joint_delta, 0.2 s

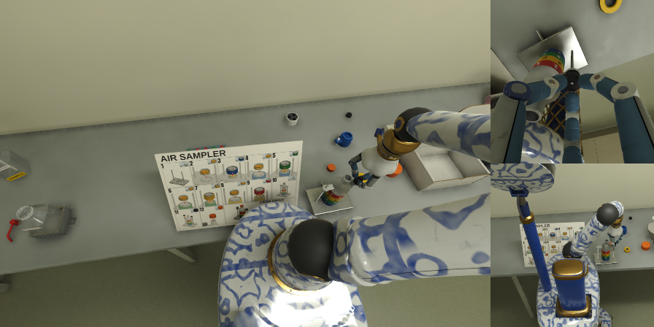R joints -67 -29 -107 132 -41 46 129, 270 -245 167, 0 0 -100, -77 -64 0, 17, tips 0 -16 146, 14 9 147, -14 8 147. Torso joints 574. Base. Head -6 60. Camera 6 144 782, 50 -5 -87, -10 -99 0

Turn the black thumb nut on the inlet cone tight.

R521437546501428541294499t500499500i499500499m501499500 B500500500
